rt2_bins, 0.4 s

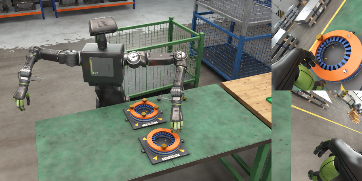R 339 -478 168, 0 1 -100, 99 -17 0, 46, tips 15 17 125, 23 77 125, 6 77 125, -10 41 66, -21 39 60. L 414 495 105, 1 2 -100, -100 2 -1, 46, tips 15 -16 124, 21 -77 125, 4 -77 125, -13 -78 121, -28 -80 109. Base. Camera 1765 396 1217, -84 -8 -53, -9 100 -1

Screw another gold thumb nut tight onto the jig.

0 128 128 128 128 128 128 134 128 128 128 128 128 128 128 128 128 128 128 128 128 128 128 78 146 113 127 127 182 134 128 128 128 128 128 128 128 128 128 128 128 128 128 128 128 128 128 128
